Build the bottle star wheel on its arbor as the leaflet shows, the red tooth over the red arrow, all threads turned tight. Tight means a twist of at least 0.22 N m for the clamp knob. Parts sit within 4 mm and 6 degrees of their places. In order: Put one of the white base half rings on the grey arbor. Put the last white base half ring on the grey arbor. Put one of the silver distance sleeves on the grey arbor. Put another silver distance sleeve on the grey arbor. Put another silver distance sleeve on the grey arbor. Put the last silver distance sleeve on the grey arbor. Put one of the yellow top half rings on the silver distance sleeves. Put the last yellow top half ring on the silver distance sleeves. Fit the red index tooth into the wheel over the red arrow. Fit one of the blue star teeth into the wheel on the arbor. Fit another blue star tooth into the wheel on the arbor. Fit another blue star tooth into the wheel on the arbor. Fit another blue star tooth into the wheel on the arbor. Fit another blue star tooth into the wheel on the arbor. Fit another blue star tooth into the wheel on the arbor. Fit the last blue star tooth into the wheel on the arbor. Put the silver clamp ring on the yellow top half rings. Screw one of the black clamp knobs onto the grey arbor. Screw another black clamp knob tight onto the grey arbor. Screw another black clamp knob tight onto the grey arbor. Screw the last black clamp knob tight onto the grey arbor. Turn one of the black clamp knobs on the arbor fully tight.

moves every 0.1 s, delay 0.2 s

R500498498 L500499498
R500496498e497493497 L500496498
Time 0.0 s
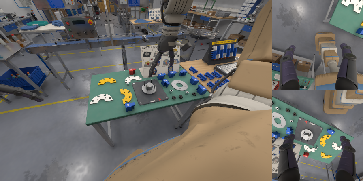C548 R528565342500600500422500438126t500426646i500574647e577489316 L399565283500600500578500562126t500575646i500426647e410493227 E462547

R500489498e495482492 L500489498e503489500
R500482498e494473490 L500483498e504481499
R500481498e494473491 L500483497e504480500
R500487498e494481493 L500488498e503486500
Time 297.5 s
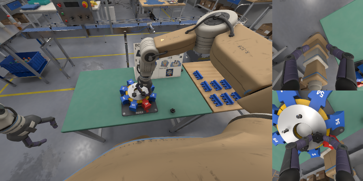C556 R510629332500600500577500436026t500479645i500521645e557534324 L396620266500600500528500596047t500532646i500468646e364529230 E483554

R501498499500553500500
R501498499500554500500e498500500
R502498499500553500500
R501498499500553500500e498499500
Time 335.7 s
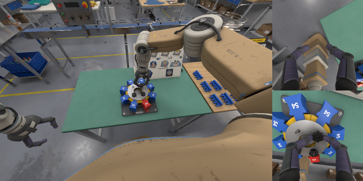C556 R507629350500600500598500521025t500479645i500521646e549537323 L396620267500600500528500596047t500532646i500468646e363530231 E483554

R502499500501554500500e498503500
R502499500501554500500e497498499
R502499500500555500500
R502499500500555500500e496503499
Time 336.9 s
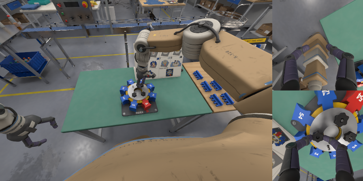C556 R507629351500600500439500421025t500479645i500521646e549539323 L396620266500600500528500596047t500532646i500468646e364530230 E483554

R503499498500554500500
R503499497500554500500e499502499
R502499497500554500500e497500499
R502499497500555500500e497499499
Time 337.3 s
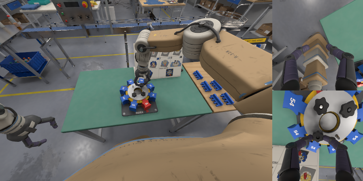C556 R507629351500600500400500490025t500479645i500521646e549539323 L396620266500600500528500596047t500532646i500468646e364530230 E483554

R502499497500554501500e497500499
R501499497499554501500e498499499
R501500497499554500500
R501499497500550500500t500525489i500463481
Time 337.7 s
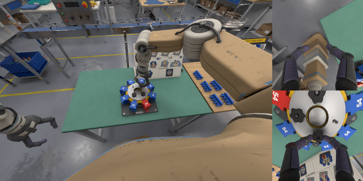C556 R508630351500600500425500566025t500480645i500521646e550540323 L396621266500600500528500596047t500532646i500468646e363531230 E483554

R500499498500532500500t500509497i500486496
Rt500499500i500501500
R500499498500496500500t500497500i500503500
R499499499500487500500t500496500i500504500
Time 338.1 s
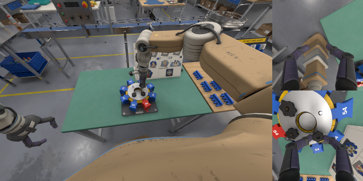C556 R508629350500600500483500599027t500478645i500522646e550541323 L396620266500600500528500596047t500532646i500468646e363530230 E483554

R499498499500471500500e493494499
R501498499500456500500
R502498499500448501500t500499500i500501500
R502498499500447501500t500499500i500502500e497490499
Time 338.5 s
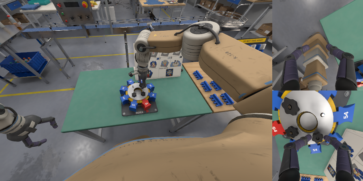C556 R507629350500600500462500592035t500474645i500526646e549539323 L396620266500600500528500596047t500532646i500468646e363530230 E483554

R502499498500448500500t500498500
R501499499500447500500
R501499499500447500500t500499501
R502498499500447500500
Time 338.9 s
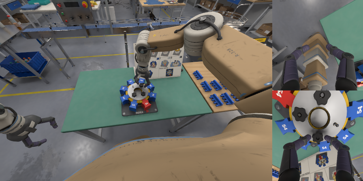C556 R507629350500600500408500540038t500473645i500527646e548535323 L396620266500600500528500596047t500532646i500468646e363530230 E483554

R502498499500447500500e496497499
R502498498500447500500
R502499499500448500500e498501500
R501499499500447500500e499503501
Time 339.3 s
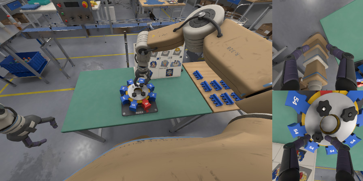C556 R507629350500600500408500461039t500472646i500528646e547532322 L396620266500600500528500596047t500532646i500468646e364530230 E483554

R501499499500449500500e499503501
R502499499500447500500
R502499499500448500500e498501500
R501498499500448500500e499503501
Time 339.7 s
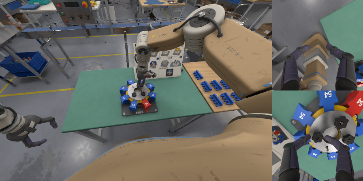C556 R507629350500600500462500408039t500472646i500528646e547532322 L396620266500600500528500596047t500532646i500468646e364530230 E483554

R502499499500447500500
R502499499500446500500e498500500
R501499498500448501500e498502499
R501499499500447500500e499503501
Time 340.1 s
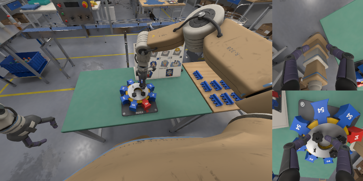C556 R507629350501600500538500408039t500472646i500528646e547531322 L396620266500600500528500596047t500532646i500468646e363530230 E483554

R501498499500447500500
R502498499500447500500e498500500
R502499498500447500500e499503500
R502499499500448501500e498503499
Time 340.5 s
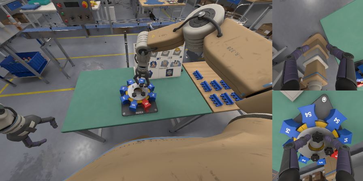C556 R507629350501600500596499472039t500472646i500528646e547531322 L396620266500600500528500596047t500532646i500468646e363530230 E483554

R501499499500448501500e499501500
R501498499500450500500t500507500i500495501e499502501
R502499499500466500500t500504499i500498500
R502499499500485500500t500510497i500486496
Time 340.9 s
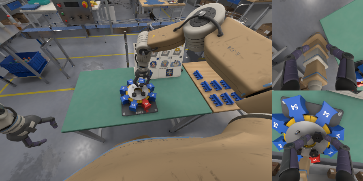C556 R507629350500600500592500538039t500472646i500528646e547531322 L396620266500600500528500596047t500532646i500468646e363530230 E483554

R501499499500495500500t500501500i500495500
Rt500499501i500500501
Rt500512496i500483495
Rt500526488i500465482
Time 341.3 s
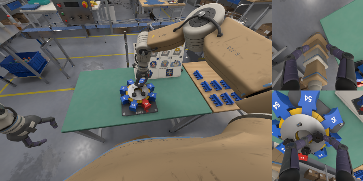C556 R507629350500600500575500566028t500477645i500522646e547531322 L396620266500600500528500596047t500532646i500468646e364530230 E483554

R502499499500504500500t500533482i500455471
R502498499500522500500i500456472
R501498499501542500500t500533483i500455472
R502498499501553500500
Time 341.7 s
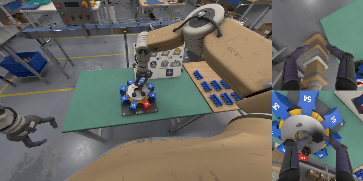C556 R507629350500600500579500561025t500479645i500520645e547531322 L396620266500600500528500596047t500532646i500468646e364530230 E483554

R502498499500554501500
R502498499500554500500
R502498499500553500500
R502498499500554500500e498507500
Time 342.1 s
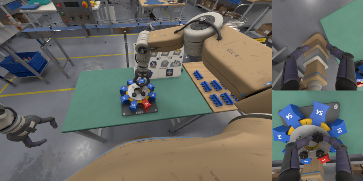C556 R507629350500600500599500489024t500480645i500521645e549536323 L396620266500600500528500596047t500532646i500468646e364530230 E483554

R502498499500555500500e497503499
R502498499500553500500e497502499
R502498498500555500500e498500498
R502498498500554500500
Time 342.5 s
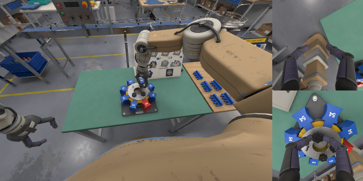C556 R507629350500600500561500421024t500480645i500521645e549538323 L396620266500600500528500596047t500532646i500468646e364530230 E483554

R502498498500554500500e497501500
R502498498500554500500e496499500
R502498498500554500500e496499500
R502498498500554500500e496499500
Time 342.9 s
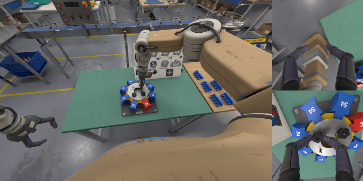C556 R507629350500600500484500401024t500480645i500521645e549539323 L396620266500600500528500596047t500532646i500468646e364530230 E483554

R502498498500554500500e496500500
R501498498500555500500
R501498498500554500500e496502499
R501498498500555500500e496498498
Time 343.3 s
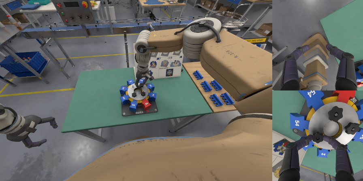C556 R507629350500600500418500443024t500480645i500521645e549538323 L396620266500600500528500596047t500532646i500468646e364530230 E483554

R501498498500554500500 Le501499502
R501498498500554501500e499502501
R501498498500553501500e499498499
R501498498500553500500e496498499
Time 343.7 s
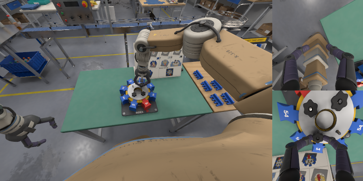C556 R507629350500600500402500521024t500480645i500521645e549539323 L396619266500600500528500596047t500532646i500468646e363530230 E483554

R501498499500554500500
R501498499500555500500e497503499
R501498499500551500500t500525489i500464481
R501498499500532500500t500509497i500486496
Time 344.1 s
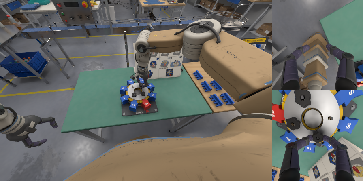C556 R507629350500600500447500585024t500480645i500521645e549539323 L396620266500600500528500596047t500532646i500468646e363530230 E483554

Rt500499500i500501500
R501498499500497500500t500497500i500503500
R501498498500487500500t500496500i500504500
R502498499500470500500e496492498
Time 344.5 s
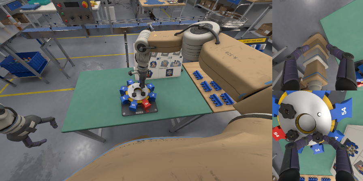C556 R507629350500600500482500598028t500477645i500522646e549540323 L396620266500600500528500596047t500532646i500468646e363530230 E483554

R502499499500455500500t500499500
R502499498500448501500t500499500i500501500
R502499498500448501500t500499500i500502500
R502498499500448500500t500498500
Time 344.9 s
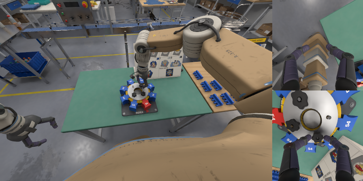C556 R507629350500600500436500577034t500474645i500525646e548537323 L396620266500600500528500596047t500532646i500468646e364530230 E483554

R501499499500448500500t500498501e491488497
R501499499500448500500
R502498499500447500500i500501501e496497499
R502498499500448500500
